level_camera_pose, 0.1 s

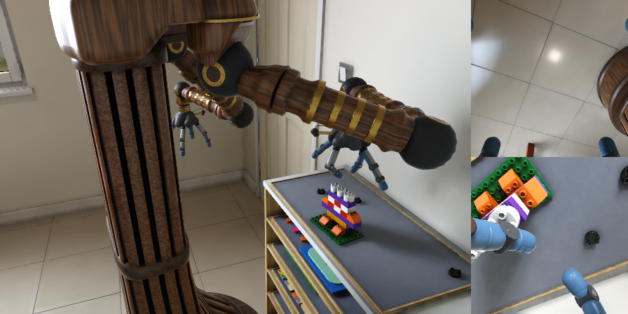R 342 601 1130, -1 100 -1, 83 2 56, 47, tips 0 -32 165, 145 0 158, 0 34 166, -145 0 158. L -277 753 1807, 0 100 -1, 99 0 -11, 195, tips 0 110 179, 110 0 179, 0 -110 179, -110 0 179. Base. Camera 767, -2 42 91, 100 4 0
R585650532499600499583502556047t500500500i500500500m500500500r500500500 L431688702500600499599500489195t500500500i500500500m500500500r500500500 B500500500

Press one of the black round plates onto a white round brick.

R592659540500600500592501539047t500499499i501500499m500498496r499500499
